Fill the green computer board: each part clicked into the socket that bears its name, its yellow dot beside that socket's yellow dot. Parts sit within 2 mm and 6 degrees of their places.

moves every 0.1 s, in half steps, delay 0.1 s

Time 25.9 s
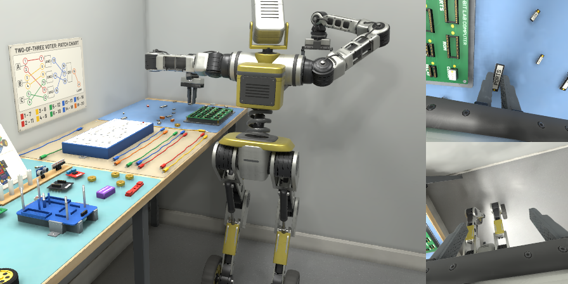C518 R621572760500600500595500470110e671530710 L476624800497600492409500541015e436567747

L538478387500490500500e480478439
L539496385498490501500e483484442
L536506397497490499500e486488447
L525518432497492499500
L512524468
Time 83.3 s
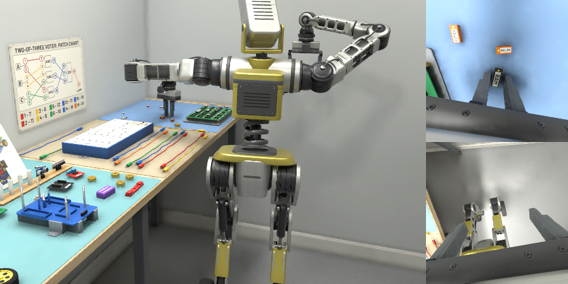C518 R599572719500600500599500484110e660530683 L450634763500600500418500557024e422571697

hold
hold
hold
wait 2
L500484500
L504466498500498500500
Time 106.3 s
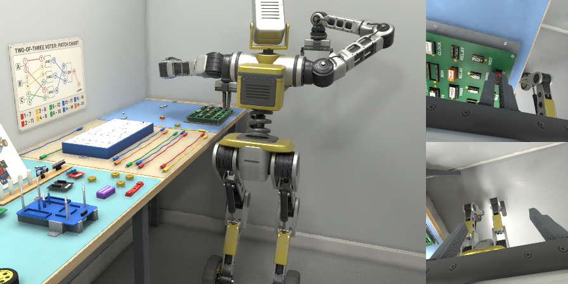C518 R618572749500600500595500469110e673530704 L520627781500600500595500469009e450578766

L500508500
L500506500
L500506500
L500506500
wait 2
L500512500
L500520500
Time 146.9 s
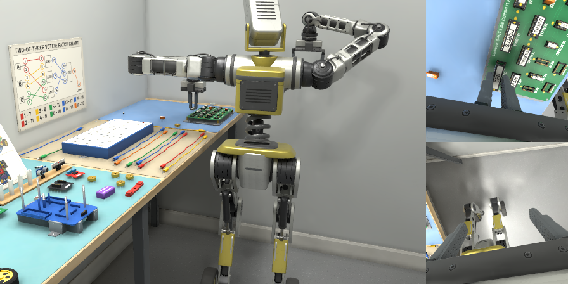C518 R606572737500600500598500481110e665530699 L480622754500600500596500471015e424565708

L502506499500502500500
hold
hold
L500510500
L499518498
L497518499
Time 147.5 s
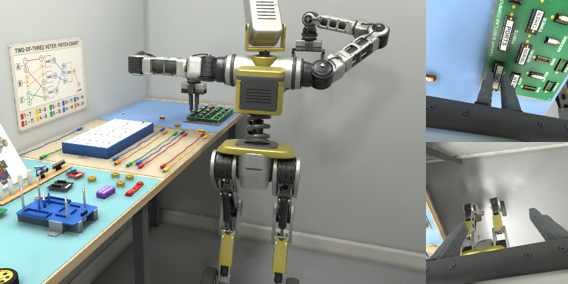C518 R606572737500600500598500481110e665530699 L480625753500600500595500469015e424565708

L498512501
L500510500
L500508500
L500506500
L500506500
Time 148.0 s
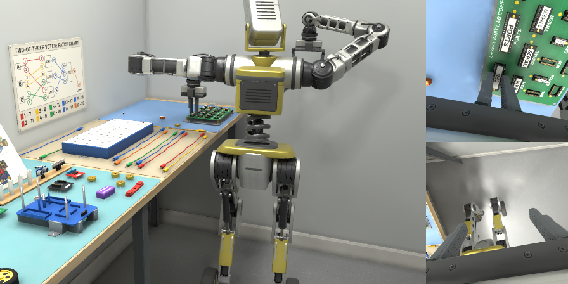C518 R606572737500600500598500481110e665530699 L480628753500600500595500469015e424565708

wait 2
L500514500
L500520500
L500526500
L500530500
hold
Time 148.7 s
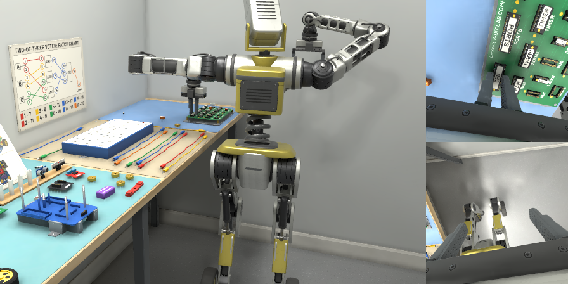C518 R606572736500600500598500481110e665530699 L480628753500600500595500469015e424565708

hold
L500518500
L500508500
L500502500
L500498500
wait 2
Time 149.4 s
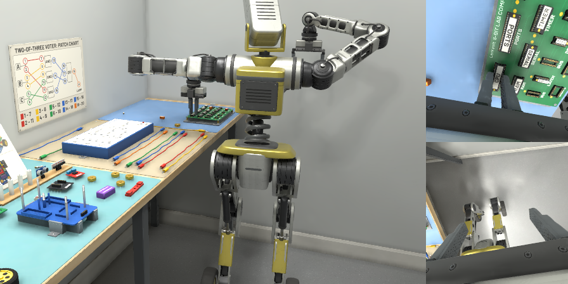C518 R606572737500600500598500481110e665530699 L480628753500600500595500469015e424566708

L501496502500500500510
L501496502500500500507
L500498500
hold
L500492500
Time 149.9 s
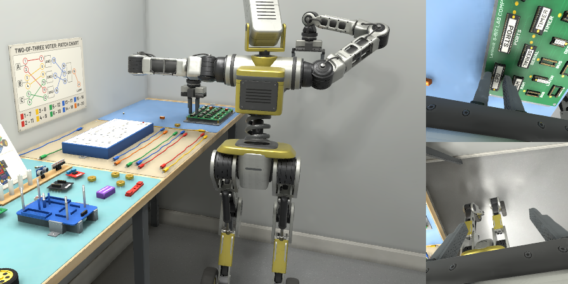C518 R606572737500600500598500481110e665530699 L480628753500600501595500469022e424565708

L500476500500498500500
L480464504500486500519
L446464511500464500500
L412474519500442500500
L390486524500428500500
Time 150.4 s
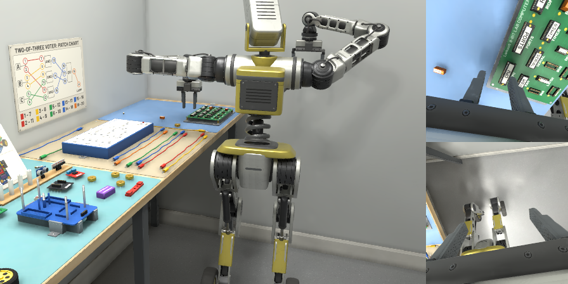C518 R606572737500600500598500481110e665530699 L472621755500600501599500487041e424564704

L379496527500420500500
L375500528500418500500e499496468
L372502527498416501500
L372502527498416501500
L372502527500418500500
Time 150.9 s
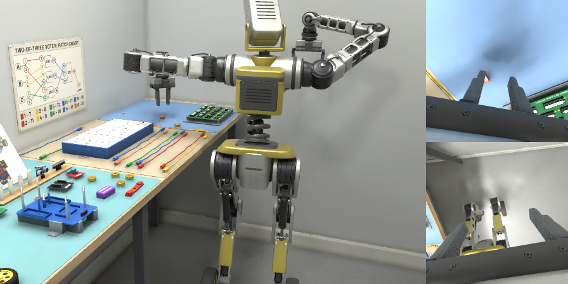C518 R606572737500600500598500481110e665530699 L440620762501600500581500558041e423561693

L375500528501418502500
L375502528499418503500
L376506530499418503500
L383518527501420502500
L399534524501426502500
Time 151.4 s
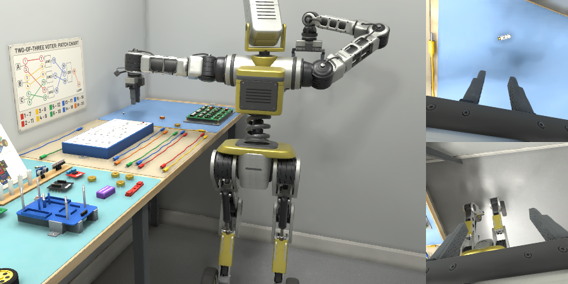C518 R606572737500600500598500481110e665530699 L406621770501600500518500598041e423562699

L429544518501444502500
L465542511499468503500
L489530505501486502500
hold
hold
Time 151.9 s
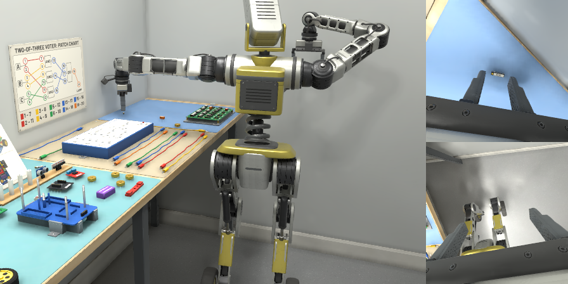C518 R606572737500600500598500481110e665530699 L393630773501600500481500598041e424565708

hold
hold
L501510502500498500496
L502520504500496500493
L501522502
L500516500
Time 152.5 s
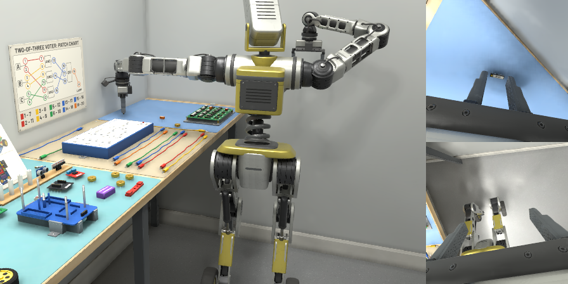C518 R606572737500600500598500481110e665530699 L393632773500600500480500598034e425566709

L500510500
hold
L500502500
L500502500500500500466
hold
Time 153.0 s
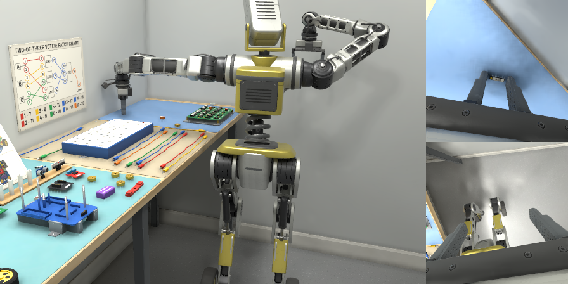C518 R606572737500600500598500481110e665530699 L393634773500600500480500598031e425566709

L500500500
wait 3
L500480500500502500500
L506458499500508500500
L537440495500528500500
L572438490500548500500
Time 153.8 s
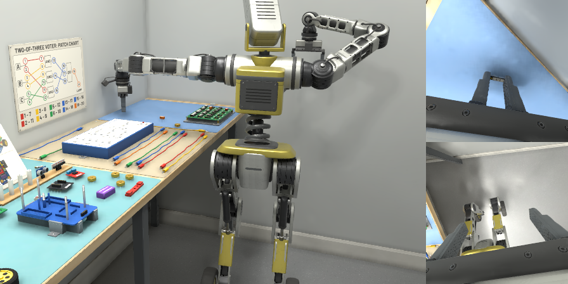C518 R606572737500600500598500481110e665530699 L394630773500600500482500598024e424565708

L604454487500562500500e492486451
L624476485499570498500e495492459
L634492483497572499500e498494470
L638498481499572498500e498496481
L638502481499572498500
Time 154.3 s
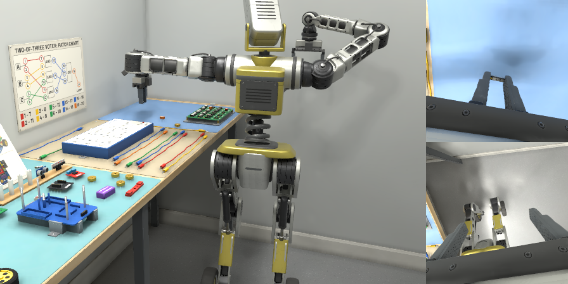C518 R606572737500600500598500481110e665530699 L421620770500600500537500593024e423562697

L637502484499574498500
L637502484499574498500
L637500484499572498500
L636500482499572498500
L636502482499572498500
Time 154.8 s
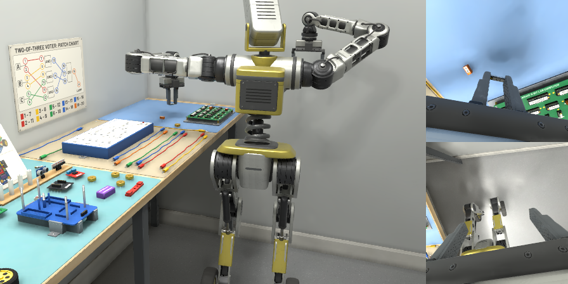C518 R606572737500600500598500481110e665530699 L457620765500600501587500550024e423563701

L636502482499572498500
L634502483500572500500
L624504485500566500500
L605508487499554498500e543522588
L568516490499536498500
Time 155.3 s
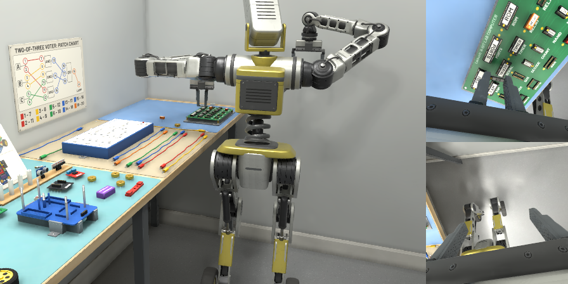C518 R606572737500600500598500481110e665530699 L493620760500600500599500486024e430570724

L531522497500518500500
L511518500
hold
hold
hold
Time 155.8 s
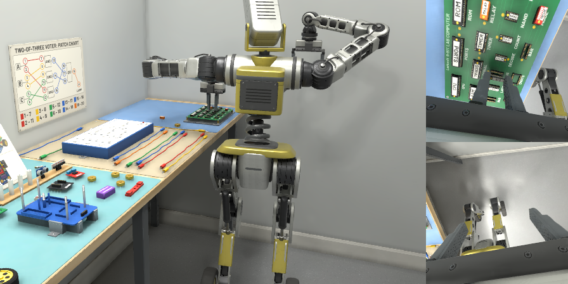C518 R606572737500600500598500481110e665530699 L502624759500600500595500469024e435573733

hold
L499508498
L498518496
L499518498
L500514500
L500510500
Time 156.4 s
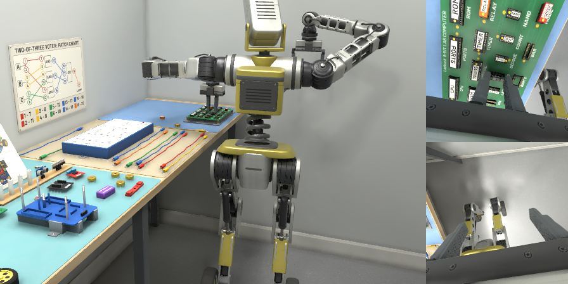C518 R606572737500600500598500481110e665530699 L502627759500600500595500469024e435573732

L500508500
L500506500
L500506500
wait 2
L500512500
L500520500
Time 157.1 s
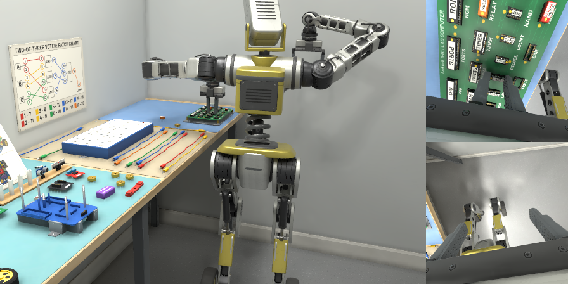C518 R606572737500600500598500481110e665530699 L502628759500600500595500469024e435574732

L500524500
L500530500
hold
L500528500
L500518500
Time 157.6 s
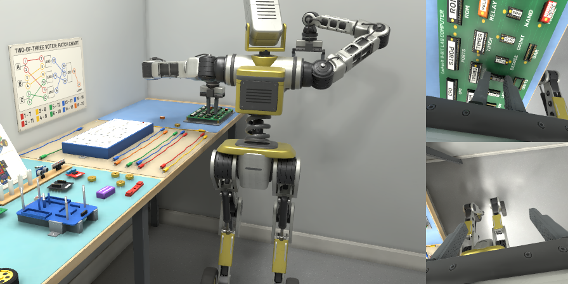C518 R606572736500600500598500481110e665530699 L502629759500600501595501469024e435574732

L500508500
L500502500
L500498500
L500496500
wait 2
L500500500
hold
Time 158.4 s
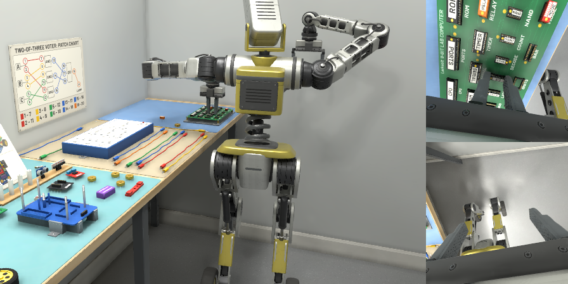C518 R606571737500600500598500481110e665530699 L502629759500600500595500469024e435574732

hold
hold
L500500500500500500510
L500500500500500500507
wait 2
L500494500
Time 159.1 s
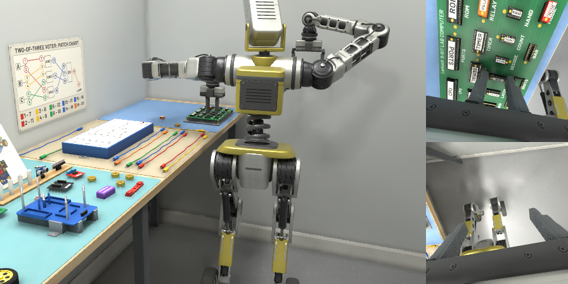C518 R606572737500600500598500481110e665530699 L502628759500600500595500469031e435574732

L500476500
L487464499500490500500
L456462495500468500497
L424470492499444498500
L399482488499424498500
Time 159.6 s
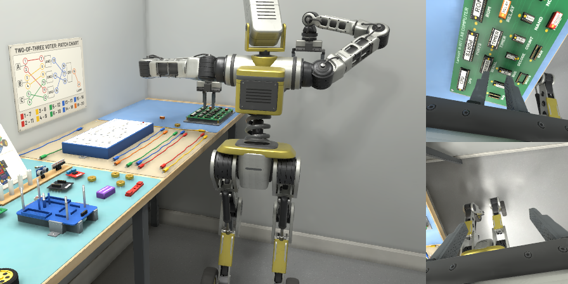C518 R606572737500600500598500481110e665530699 L496621758500600500599500485028e432571728

L383494486498412501500
L375500485498408501500
L374502485500408500500
L374502485501408502500e495470398
L383508486499412503500e500482419
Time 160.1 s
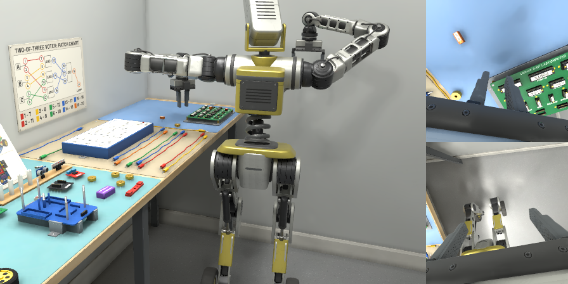C518 R606572737500600500598500481110e665530699 L464620754501600500578499562028e423561698

L397522488500418500500
L420532491500434500500
L454536494498460501500
L484528498501482502500
L497516499501494502500
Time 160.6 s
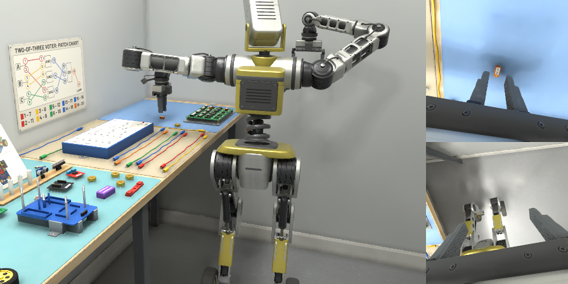C518 R606572737500600500598500481110e665530699 L443627752501600500531500595028e423557684

hold
hold
L501512502500500500493
L502522504500500500490
L501524502
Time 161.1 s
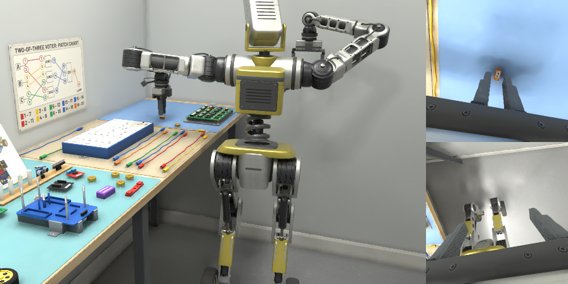C518 R606572737500600500598500481110e665530699 L443630752500600500529500596018e423557685

L500520500
L500514500
hold
L500502500
L500502500500500500482
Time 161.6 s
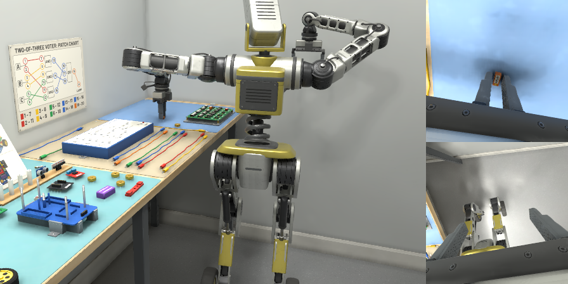C518 R606572737500600500598500481110e665530699 L443633752500600500529500596018e423557686

hold
hold
hold
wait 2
L500482500500502500500
L503462503500506500500
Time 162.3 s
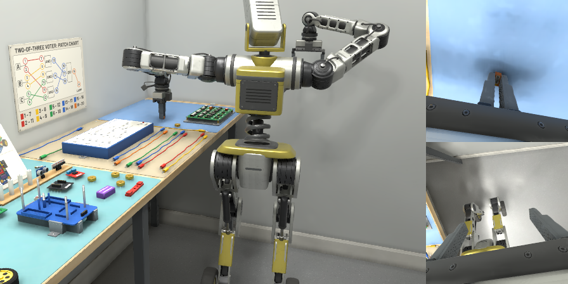C518 R606572737500600500598500481110e665530699 L443633752500600500529500596009e423557686

L525446517500526500500
L550440535500548500500
L576454554500564500500
L594476566500572500500
L603492571500574500500
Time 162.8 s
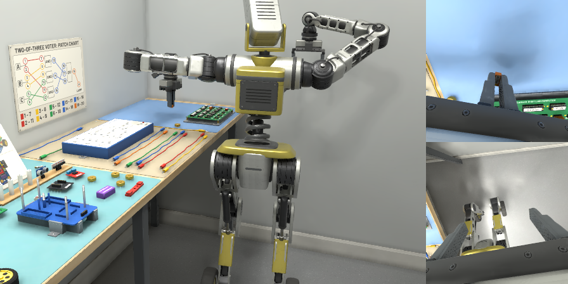C518 R606572737500600500598500481110e665530699 L456620761500600500563500578009e423560694

L604498573500574500500
L604500573500574500500
L604500573500576500500e549530618
L604500573502576499500
L600498570502574499500
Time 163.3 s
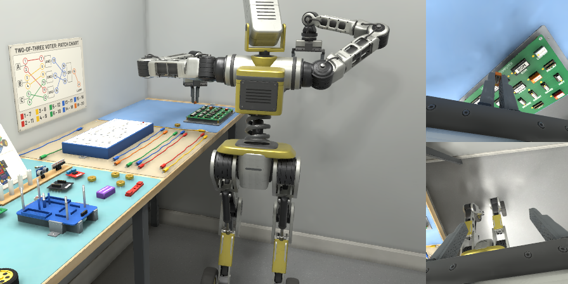C518 R606572737500600500598500481110e665530699 L483620780500600500598500518009e431570726

L593504562500566500500
L578508553500554500500
L549514533502536499500
L522520515502518499500
L506516504
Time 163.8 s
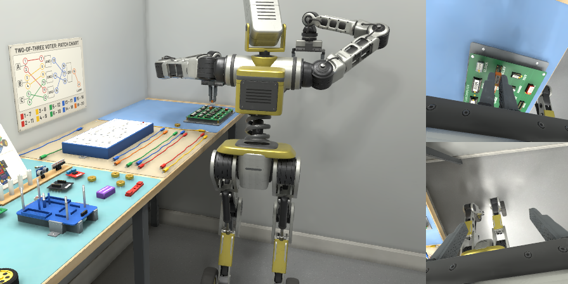C518 R606572737500600500598500481110e665530699 L503622793500600500595500470009e448574747

hold
hold
hold
L499508498
L499516498
L499518498
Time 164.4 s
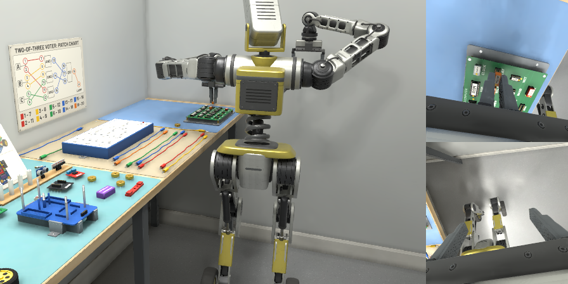C518 R606572737500600500598500481110e665530699 L503624794500600500595500469009e448575747

L499514498
L500510500
L500508500
L500506500
L500506500
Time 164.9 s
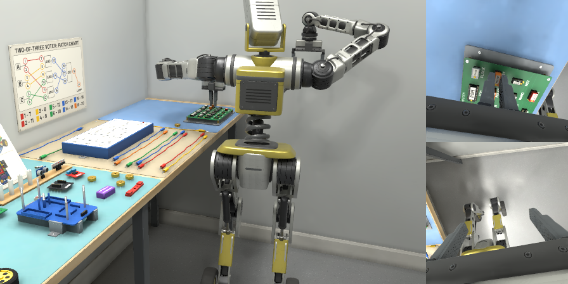C518 R606572737500600500598500481110e665530699 L503627793500600500595500469009e448577747

hold
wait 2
L500516500
L500524500
L498532501
L498540501
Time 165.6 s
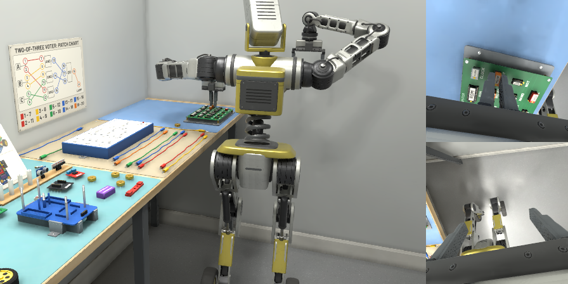C518 R606571736500600500598500481110e665530699 L503628793500600501595500469009e448577747

hold
L500536500
L500524500
L500510500
L500502500
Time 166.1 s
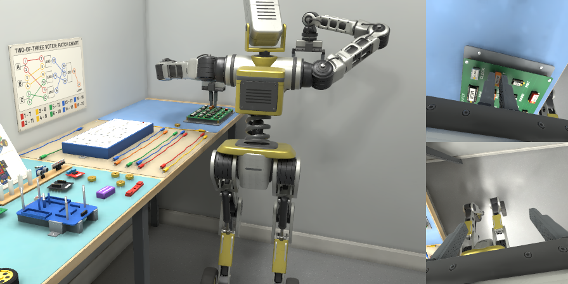C518 R606572736500600500598500481110e665530699 L503628793500600501595500469009e448577747

L500498500
L500496500
hold
hold
L500500500
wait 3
L500500500500500500510
L500500500500500500507
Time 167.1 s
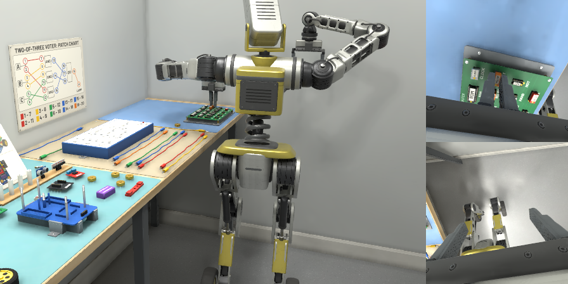C518 R606572737500600500598500481110e665530699 L503628793500600500595500469009e448577747

hold
hold
L500494500
L500476500
L500462515500498500526
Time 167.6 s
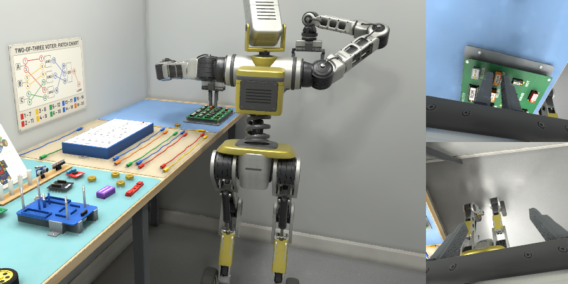C518 R606572737500600500598500481110e665530699 L503627793500600500595500469016e448577747

L499464548502490499500
L500476585504480498500
L499488614508472499500
L498504625510470498500
L497524619508472499500
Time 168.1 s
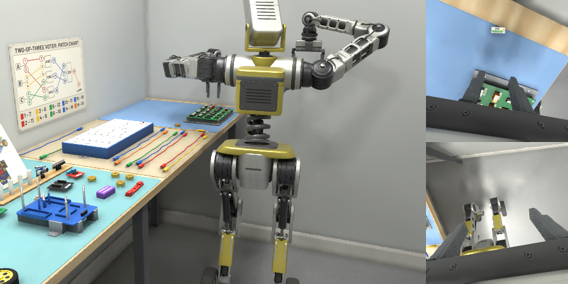C518 R606572737500600500598500481110e665530699 L503620813501600504599500485042e456574754

L497536593507476501500
L499538553507484501500
L500532520
L500520504
hold
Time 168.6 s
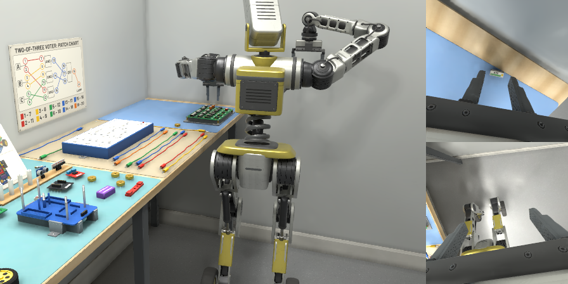C518 R606572737500600500598500481110e665530699 L503628829500600508600500500042e470576760

hold
hold
L498512501500500500496
L498522501500500500493
L500524500
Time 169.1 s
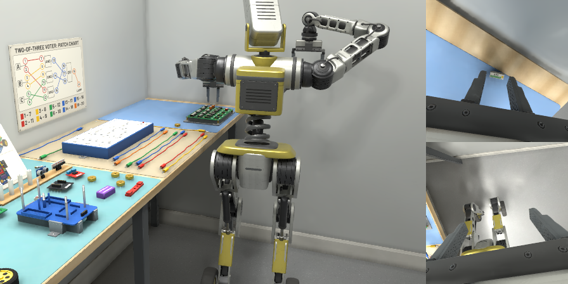C518 R606572737500600500598500481110e665530699 L503630829500600509600500500035e470577760

L500518500
L500512500
L500506500
hold
L500502500500500500465
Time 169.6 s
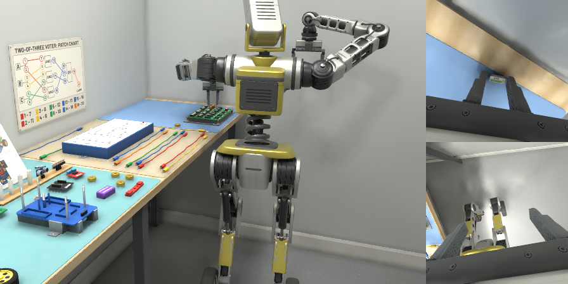C518 R606572737500600500598500481110e665530699 L503634829500600509600500500035e470578760

hold
hold
hold
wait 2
L500482500500496500500
L501462497500486500500
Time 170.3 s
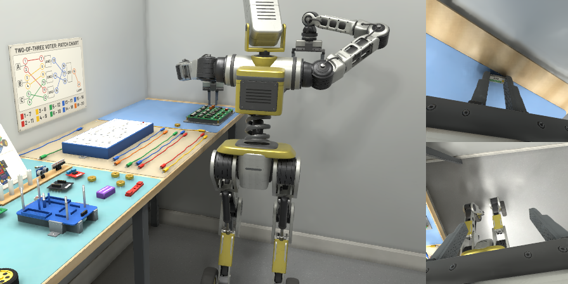C518 R606572737500600500598500481110e665530699 L503633829500600508600500500026e470578760

L501452488500456500500
L504456479500424500500
L505464467500408500500
L506474458500404500500
L506482454500402500500
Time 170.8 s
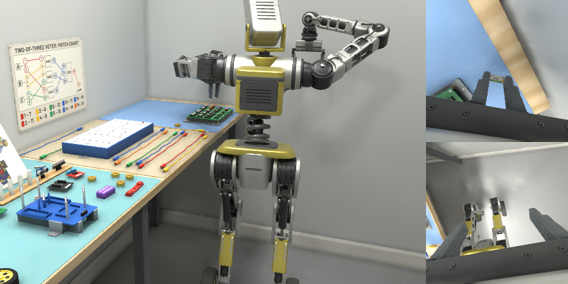C518 R606572737500600500598500481110e665530699 L504623825496600508589500546026e468575760

L509488450499400498500
L511492450499400498500
L511496450497400499500
L509498450498400501500
L511498450500400500500e483502490
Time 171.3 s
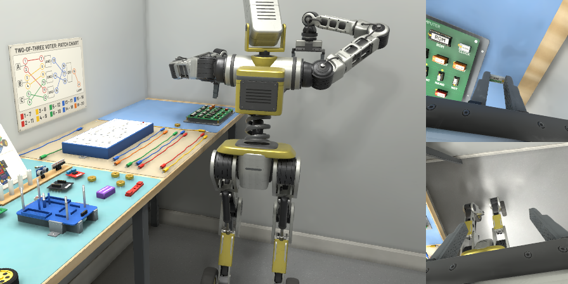C518 R606572737500600500598500481110e665530699 L506620811492600501508500600026e463576757

L513500449500400500500e480496489
L511500450500400500500e480496489
L511500450499402498500e477490488
L511500450499402498500e477494486
L513498451498400501500e478502485
